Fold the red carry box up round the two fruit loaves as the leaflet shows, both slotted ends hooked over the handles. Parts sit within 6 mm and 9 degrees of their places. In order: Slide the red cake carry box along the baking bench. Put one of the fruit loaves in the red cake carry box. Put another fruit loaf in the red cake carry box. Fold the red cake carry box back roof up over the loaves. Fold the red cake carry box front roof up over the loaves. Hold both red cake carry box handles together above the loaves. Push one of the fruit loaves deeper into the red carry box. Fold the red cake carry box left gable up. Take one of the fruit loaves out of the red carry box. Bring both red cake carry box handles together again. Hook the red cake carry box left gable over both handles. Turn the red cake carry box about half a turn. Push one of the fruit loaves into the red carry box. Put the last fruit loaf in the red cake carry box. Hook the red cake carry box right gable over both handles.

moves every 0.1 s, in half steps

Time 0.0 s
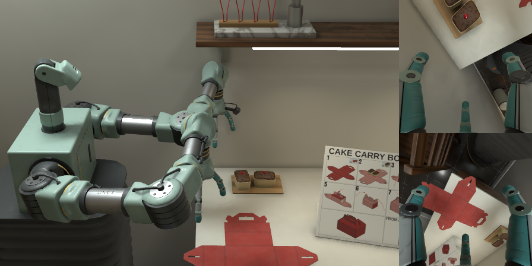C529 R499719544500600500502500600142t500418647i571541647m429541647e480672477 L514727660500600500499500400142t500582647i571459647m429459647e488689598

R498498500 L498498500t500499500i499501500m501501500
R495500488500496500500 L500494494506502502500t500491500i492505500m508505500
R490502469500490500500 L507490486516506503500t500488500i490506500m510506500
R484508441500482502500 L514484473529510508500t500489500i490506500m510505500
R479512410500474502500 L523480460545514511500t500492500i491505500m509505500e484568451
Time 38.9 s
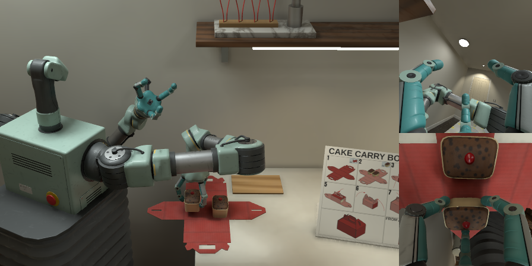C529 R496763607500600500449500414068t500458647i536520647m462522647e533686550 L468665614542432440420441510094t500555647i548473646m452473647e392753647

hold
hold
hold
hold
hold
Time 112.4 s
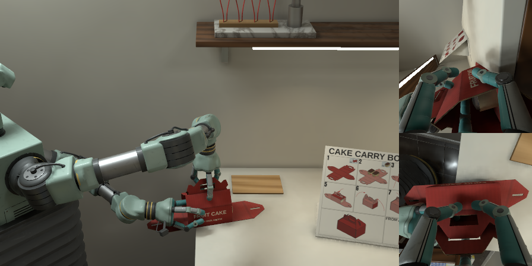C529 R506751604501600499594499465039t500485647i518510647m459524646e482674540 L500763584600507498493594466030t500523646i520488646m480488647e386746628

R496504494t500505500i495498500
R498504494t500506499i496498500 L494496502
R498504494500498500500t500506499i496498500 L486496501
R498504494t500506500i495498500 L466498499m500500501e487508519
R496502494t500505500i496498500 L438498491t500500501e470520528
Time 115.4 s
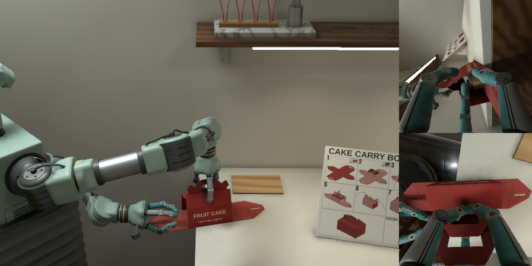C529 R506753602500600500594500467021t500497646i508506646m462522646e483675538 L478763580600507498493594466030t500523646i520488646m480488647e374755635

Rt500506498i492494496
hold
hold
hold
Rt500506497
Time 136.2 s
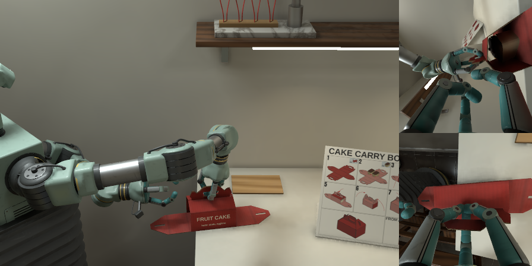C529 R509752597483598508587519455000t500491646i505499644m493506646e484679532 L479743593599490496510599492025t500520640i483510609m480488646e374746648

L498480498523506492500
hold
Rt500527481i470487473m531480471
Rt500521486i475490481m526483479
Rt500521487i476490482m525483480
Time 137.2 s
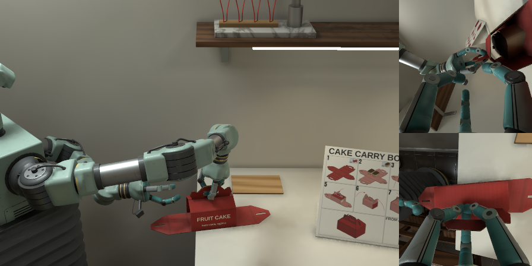C529 R509752597483598508587519455000t500491646i505499644m493506646e484679532 L479741593599487493513599499069t500551647i523486645m457475648e375743651

Lt500535500i552470513m472484499
Lt500524499i531482499m479488499
Lt500516499
Rt500522485 Lt500507499i512493497m492495498
Ri475490479 Lm495497499
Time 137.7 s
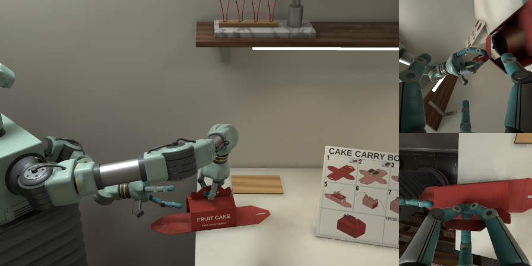C529 R509752597483598508587519455000t500491646i505499644m493506646e484679532 L479741593599487493513599499142t500581647i569460647m431460647e375743651

Rt500521485 Lt500502500
Rt500523484i474490478m529481475 Lt500502500
Rt500520487i476491482m526483479 Lt500501500
Lt500499500
Rt500522486i475490480m527482477 L502496500t500499500
L508496499
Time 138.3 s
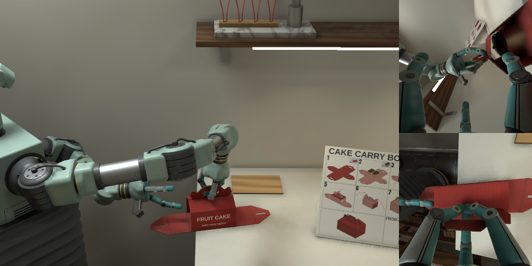C529 R509752597483598508587519455000t500491646i505499644m493506646e484679532 L479741593599487493513599499142t500582647i571459646m428459646e375743650

Rt500521487i476490482m526483479 L520494498500498500500
L531496494500496500500
Rt500523486i474489480m527482477 L541496493500496500500
Rt500522486 L545498493500496500500
Rt500523486 L546496496
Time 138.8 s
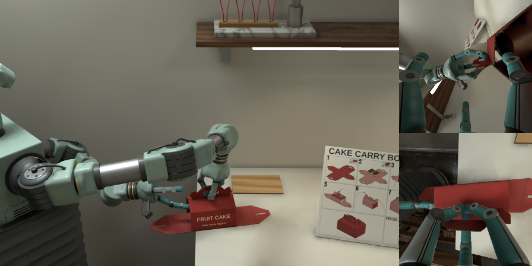C529 R509752597483598508587519455000t500491646i505499644m493506646e484679532 L486741592599487495513599500142t500582647i571459646m428459646e380742646

Rt500525483i471487476m530481473 L546496498e534480475
Rt500528481i469486472m533479469 L546496500
Rt500529479i467485470m534478467 L546498500
Rt500525484i472488477m530481474 L538500499
Rt500524484i473488478m528482475 L524504498
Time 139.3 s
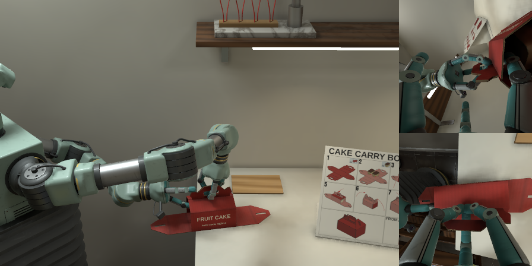C529 R509752597483598508587519455000t500491646i505499644m493505646e484679532 L496741592599487496513599500142t500582647i571459646m428459646e386739641

Rt500526482i470487474m531480471 L512508499
Rt500529479i467485470m534478467 L502508500
hold
Rt500524484i472488477m529481474 L498502500
Rt500521487i476490482m525483479
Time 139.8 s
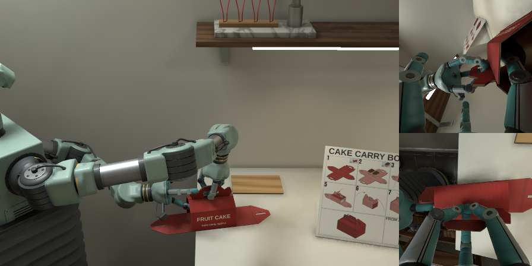C529 R509752597483598508587519455000t500491646i505499644m493506646e484679532 L498743592599487496513599500142t500581647i571459646m428459646e386739639

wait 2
L496500500t500502499
hold
L496502500t500503499
L498502498
L496502496
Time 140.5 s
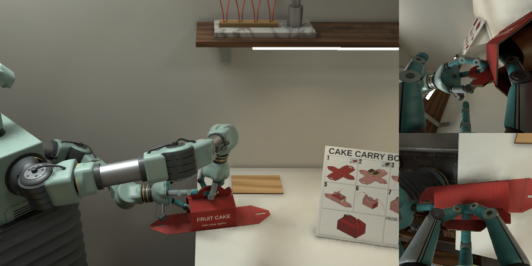C529 R509752597483598508587519455000t500491646i505499644m493506646e484679532 L498743592599488496512599500142t500580647i571459646m428459646e386740639

L497500492t500504499
L495498492t500505498
L495498490
L493498487t500506498
L491498487t500506498
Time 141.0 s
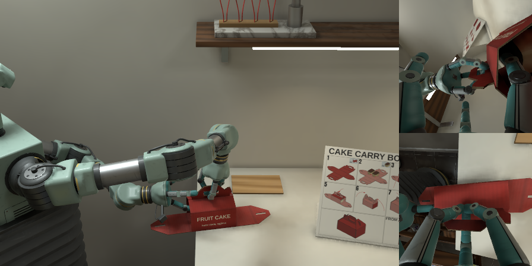C529 R509752597483598508587519455000t500491646i505499644m493506646e484679532 L497743590599487496513599500142t500580647i571459646m428459646e386740638

L491498487t500506498
Rt500523486i474489480m527482477 L491498489
Rt500521487i475490482m526483479 L491498489t500506497
Rt500523485i474489480m527482477 L491498489e504498496
Rt500525483i471487476m530481473 L491498489
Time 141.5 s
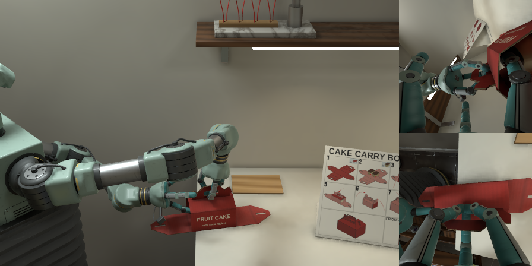C529 R509752597483598508587519455000t500491646i505499644m493506646e484679532 L496743588599487496513599500142t500583646i571459646m428459646e386741637

Rt500528481i468486472m533479469 L493498491
Rt500529479i467485470m534478467 L495500492
L494500494t500503499
Rt500524484i472488478m529481475
hold
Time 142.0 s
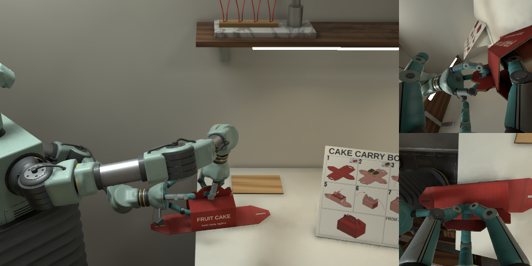C529 R509752597483598508587519455000t500491646i505499644m493505646e484679532 L495744586599487496513599500142t500584646i571459646m428459646e386741637

Rt500526482i470487474m531480471 Lt500501499
Rt500529479i467485470m534478467
Rt500527481i469486473m532480470 Lt500501500
Rt500522486i474489480m527482477 Lt500501500
Rt500525483i471488476m530481473
Rt500527481i469486472m532479469
Ri469486473m532479470 Lt500501500
Rt500521487i475490482m526483479
Rt500524484i473488478m528481475 Lt500501500
Rt500526482i470487474m531480471
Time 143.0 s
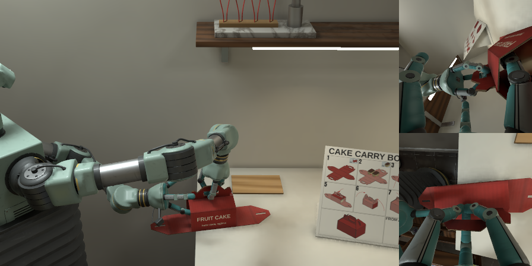C529 R509752597483598508587519455000t500491646i505499644m493506646e484679532 L495744586599488496512599499142t500582647i571459646m428459646e386741637

Ri471487475m530480472 Lt500501499
Rt500521487i475490482m525483479
Rt500524484i472488478m528481475 Lt500501499
Rt500528481i468486472m532479469 L496494502
Rt500529479i467485470m534478467 L494488504502498498500
Rt500524484i472488477m529481474 L491484507502494496500
Ri473488478m528481475 L489484513504490494500
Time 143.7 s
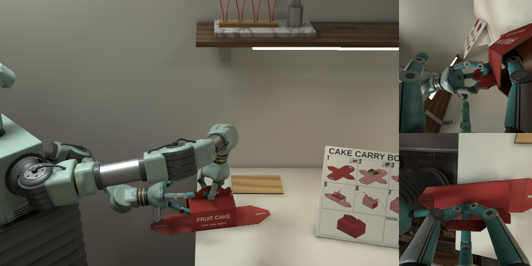C529 R509752597483598508587519455000t500491646i505499644m493506646e484679532 L495743587599487497513599500142t500583646i571459646m428459646e386742637

Rt500526482i470487474m531480471 L488490523507488492500
Rt500529479i467485470m534478467 L489494535509484491500t500499500
Rt500527481i469487473m532480470 L491498541509484491500
Ri469486472m532479469 L495498544509484491500e496506500
Rt500529479i467485470m534478467 L505500537509486491500e502500494
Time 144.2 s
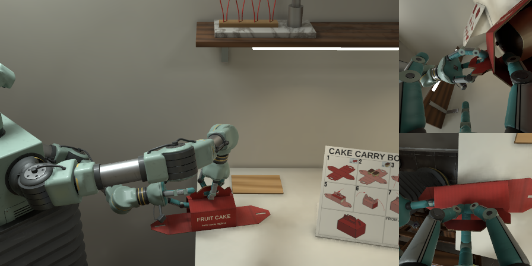C529 R509752597483598508587519455000t500491646i505499644m493506646e484679532 L494742595598481507519598508142t500582646i571459646m428459646e384744637

L516498527507488492500e513496483
L525498516504492494500e518492477
L527498510
L523500508
L516502503
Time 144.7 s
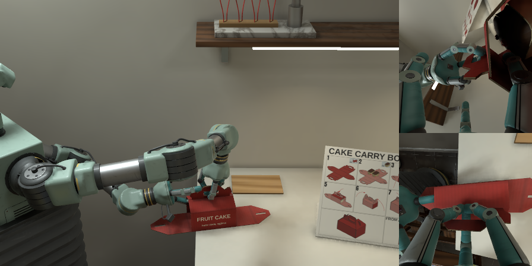C529 R509752597483598508587519455000t500491646i505499644m494505646e484678532 L499742598597477511521597511142t500582646i571459646m428459646e386743634

L508506503
L502506500
L498508500
Lt500501500
L492502499t500502500
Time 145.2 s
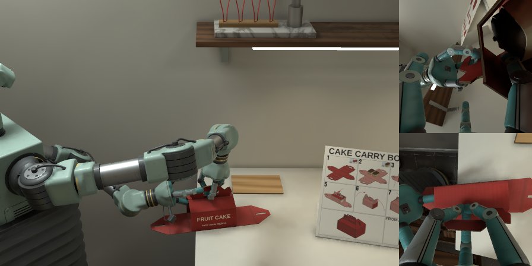C529 R509752597483598508587519455000t500491646i505499644m494505646e484678532 L500744598597477511521597512142t500580647i571459646m428459646e387743633

L490500499
R496498498 L486500497
L482498497t500504499
R496498496 L480498496
L478498496t500505498
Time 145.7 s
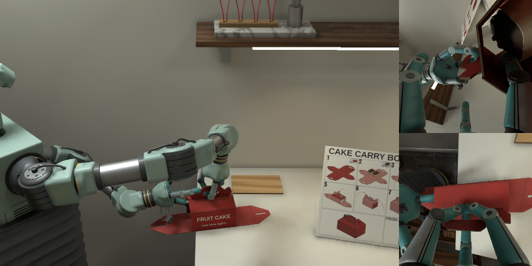C529 R509752596483598508587519455000t500491646i505499644m494505646e484678531 L497744598597477511522597512142t500580648i571459646m428459646e385744634

R496498496 L476498496
R496498494 L476498496t500505498
L476498494
L476498494t500506497
R498498496 L476498494
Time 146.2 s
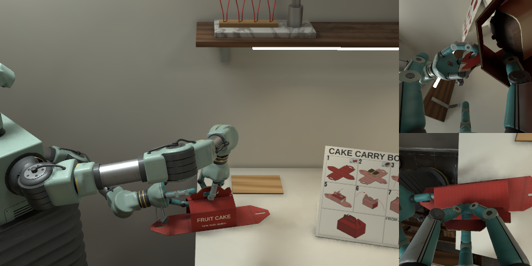C529 R509752596483598508587519455000t500491646i506499644m494505646e484678531 L494744597597477511522597512142t500581647i571459646m428459646e383746635

R498498496 L476500496
L478500494e495502508
R498498496 L482500495
L486498495
L490498497t500506498
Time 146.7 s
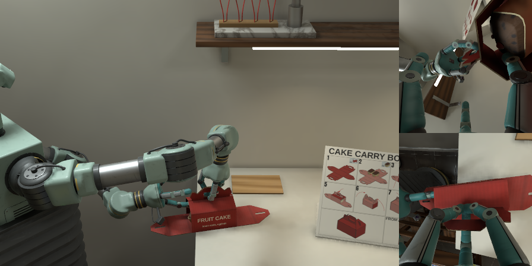C529 R509752595483598508587519455000t500491646i506498644m494505646e484679530 L490744597597477511522597512142t500581647i571459646m428459646e381747637

hold
hold
hold
L498498498
L500498498
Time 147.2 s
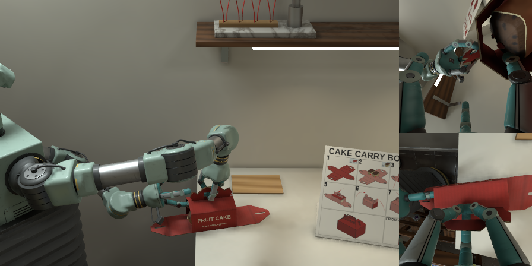C529 R509752595483598508587519455000t500491646i506498644m494505646e484679530 L490744597597477511522597512142t500582647i571459646m428459646e381747637

L504496496
L508496495
L510496495
L510496495t500504498
Rm533479467 L511494493
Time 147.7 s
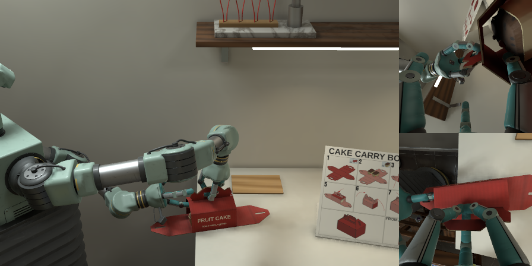C529 R509752595483598508587519455000t500491646i506498644m494505646e484679530 L492743596597477511522597512142t500583647i571459646m428459646e383746636

L511494493
L508492495
L508492497t500503499
Rt500526482i470487474m530480471 L504490496
Rt500529479i467486470m533478467 Lt500502499
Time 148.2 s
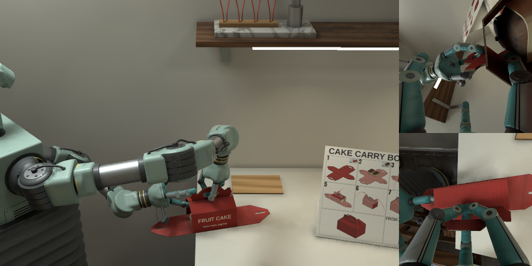C529 R509752595483598508587519455000t500491646i506498644m494506646e484679530 L494742595597477511521597512142t500584646i571459646m428459646e384745634

L500492498
Lt500501499
Lt500501500
Lt500500501
hold
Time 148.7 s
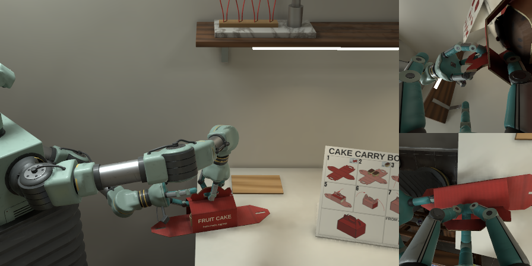C529 R509752595483598508587519455000t500491646i506498644m494506646e484678530 L495742595597478511521597512142t500584646i571459646m428459646e385745634

R496498500 Lt500499500
Rt500523485i473489479m527481476 L500496500500496502500
Rt500525483i471488476m529480473 L506496498500492504500
Rt500528480i468486472m532479469 L512494497497488510500
Rt500527481i469487473m531479470 L520494498497482514500
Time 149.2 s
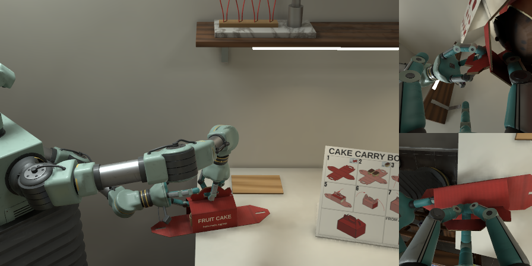C529 R509752595483598508587519455000t500491646i506498644m494506646e484678530 L496742595597481515517598512142t500582646i571459646m428459646e385745632

Rt500521487i475490482m525483479 L522494498495480518500t500499500
L522494496497480518500
Rt500523486i474490480m526482478 L516496497497484514500
Rt500525483i471488476m529480473 L508502501t500501500e516490479
Rt500528480i468486472m532479469 L502504500
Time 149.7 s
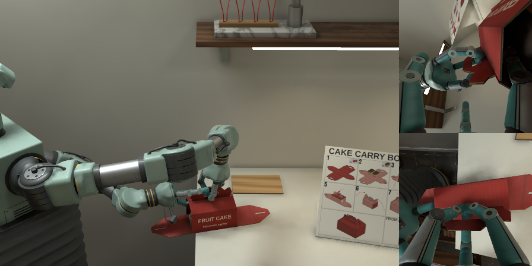C529 R509752595483598508587519455000t500491646i506498644m494506646e484678530 L500742595596491526507599511142t500581647i571459646m428459646e389745624

Rt500529479i467486470m533478467 L498506502
Rt500527481i469487473m531479470 L496506500
Rt500521486i475490481m525483479 L494504500t500503499
Rt500521487 L490502497
L486500497
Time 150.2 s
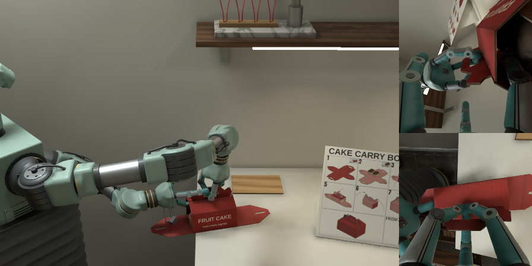C529 R509752595483598508587519455000t500491646i506498644m494506646e484678530 L500743595596491527506599511142t500579648i571459646m428459646e389744624

L484500497t500505498
Rt500524484i472489478m528481475 L482500497
Rt500527482i469487474m531480471 L480500496t500506497
Rt500529479i467486470m533478467 L478500494t500507497
L480500494
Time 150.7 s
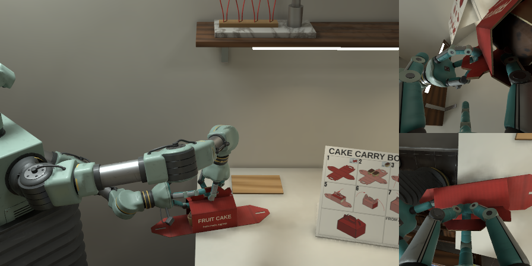C529 R509752595483598508587519455000t500491646i506498644m494506646e484678530 L497743594596490527507599512142t500579647i571459646m428459646e388746625

Rt500524484i472489477m528481475 L482500495t500508497
Rt500521487i475491482m525483480 L484498497
L488494497t500508497
Rm525483479 L492492499t500508497
Rt500524484i472489478m528481475 L494488500t500508497
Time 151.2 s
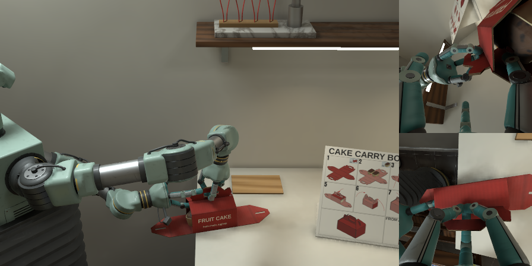C529 R509752595483598508587519455000t500491646i506498644m494506646e484678530 L495742593596490526507599511142t500582647i571459646m428459646e387747625

Rt500527482i469487474m531479471 L490490499
Rt500529479i467486470m533478467 L482492497
L472494494
L462496493t500504498
L455496491e481514513
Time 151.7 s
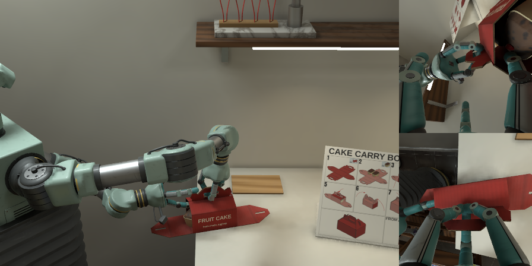C529 R509752595483598508587519455000t500491646i506498644m494506646e484678530 L491741593596491526507599511142t500586645i571459646m428459646e385749626

L449496488500502502500t500503498
L445492486500504504500t500497501
L443494484500506504500t500495502
L447494484498506504500t500495502
L455494487498506504500
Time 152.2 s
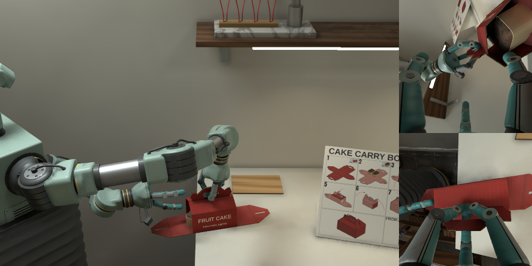C529 R509752595483598508587519455000t500491646i506498644m494506646e484678530 L481741590597493523504599510142t500583646i571459646m428459646e380753630

L469494492
hold
L490496497500502500500
hold
hold
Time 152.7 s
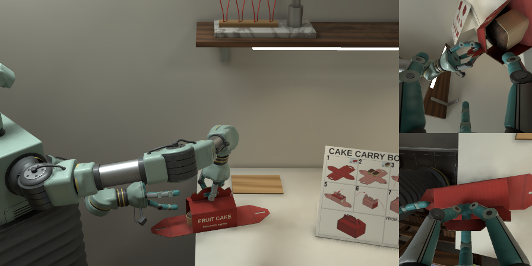C529 R509752595483598508587519455000t500491646i506498644m494506646e484678530 L478740589597495522503599510142t500582646i571459646m428459646e378754631

hold
hold
hold
hold
hold
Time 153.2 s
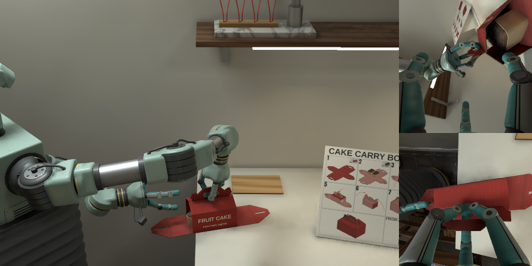C529 R509752595483598508587519455000t500491646i506498644m494506646e484678530 L478740589598494521504599510142t500582646i571459646m428459646e378754631

hold
hold
hold
hold
hold
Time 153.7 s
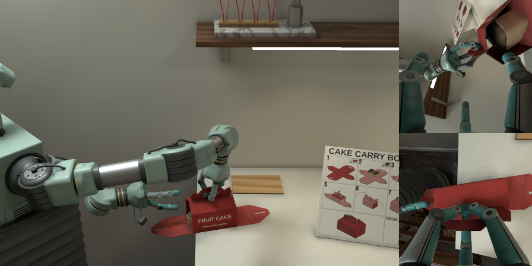C529 R509752595483598508587519455000t500491646i506498644m494506646e484678530 L478740589598494521504599510142t500582646i571459646m428459646e378754631

hold
hold
hold
L502506502498502500500e503492510
L506516504496506500500e503490516
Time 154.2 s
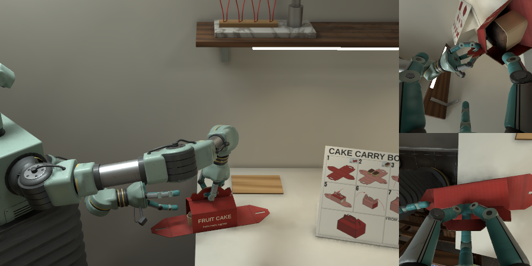C529 R509752595483598508587519455000t500491646i506498644m494506646e484678530 L478741589598495521504600509142t500582646i571459646m428459646e378754631

L511532509492512499500e498488526
L517540511490516499500e496490528
L521546512490518497500e496488528
L521544508490516497500e498490522
L522532502492512499500
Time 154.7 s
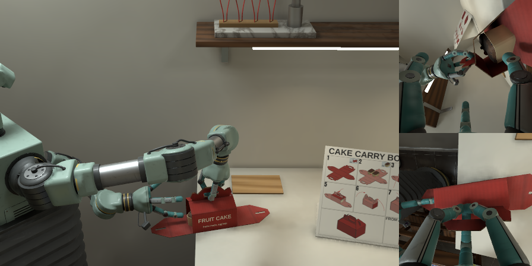C529 R509752595483598508587519455000t500491646i506498644m494506646e484678530 L482750590599494511506600502142t500582646i571459646m428459646e377752636

L520518496
L517504491498504500500
L513498489
L511496487
L509496485
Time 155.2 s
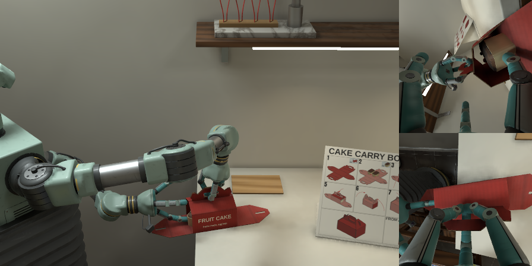C529 R509752595483598508587519455000t500491646i506498644m494506646e484679530 L486751588599494509505600501142t500582646i571459646m428459646e379751634

L507496485
L507498485
L507496486
L509496487
L511496489
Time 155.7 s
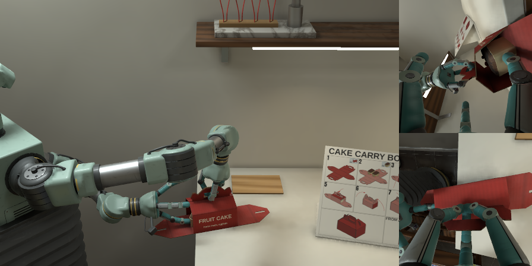C529 R509752595483598508587519455000t500491646i506498644m495506646e484679530 L488751585599495509505600501142t500582646i571459646m428459646e381751631

Rt500527481i469487473m530479470 L511498489t500500501
Rt500521487i475491482m524482479 L511496489
Rt500524484i472489478m527481475 L511496491t500499501
Rt500521487i475491482m524482479 L511496493
Rt500524484i472489478m527481475 L508496495e513488491
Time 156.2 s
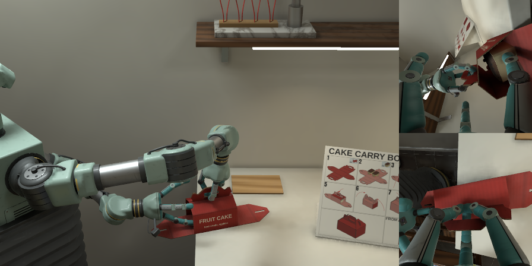C529 R509752595483598508587519455000t500491646i506498644m494506646e484679530 L491751583599495509505600501142t500582647i571459646m428459646e383751628

Rt500523485i473490479m526481476 Le510490495
Rt500521487i475491482m524482479
hold
L496498500t500500499
Rt500524484i472489478m527481475
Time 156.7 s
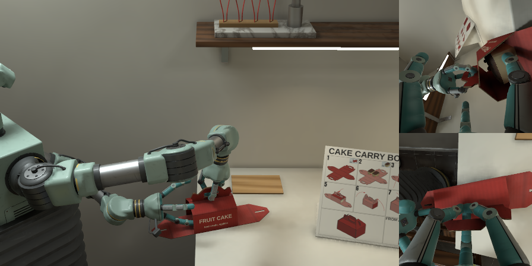C529 R509752595483598508587519455000t500491646i506498644m494506646e484678530 L492751583599495509505600501142t500582647i571459646m428459646e384750628

Rt500527482i469487474m530479471
Rt500529479i467486470m532478467
Rt500524484i472489478m527481475
Rt500521487i475491482m524482480
hold
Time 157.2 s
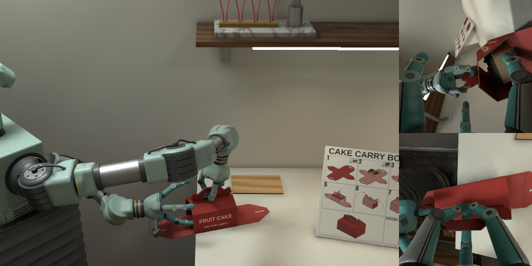C529 R509752595483598508587519455000t500491646i506498644m494506646e484678530 L492751583599495509505600501142t500582646i571459646m428459646e383750628

Rm524482479
hold
Rt500523485i473490480m526481477
Rt500525483i470488476m529480473
Rt500528480i468487472m531478469
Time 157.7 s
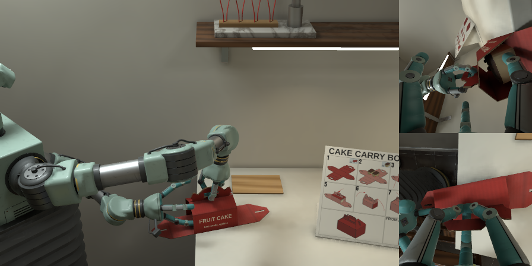C529 R509752595483598508587519455000t500491646i506498644m495506646e484678530 L492751583599495509505600501142t500582646i571459646m428459646e383750628

Rt500525484i471489477m528480474
Rt500521487i475491482m524482479
hold
hold
Rt500522486i474490481m525482478
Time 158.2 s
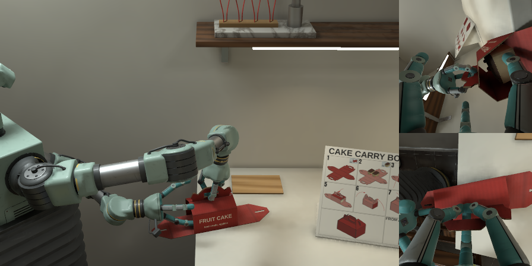C529 R509752595483598508587519455000t500491646i506498644m495506646e484678530 L492751583599495509505600501142t500582646i571459646m428459646e383750628

Rt500523485i473490480m526482477
Rt500522486i474490481m525482478
Rt500525483i470488476m528480473 L494494500
Rt500528480i468487472m531478469 L488492501500498500500
Rt500527481i469487473m530479470 L479484506502496498500
Rt500522486i474491481m524482479 L473472514504490496500
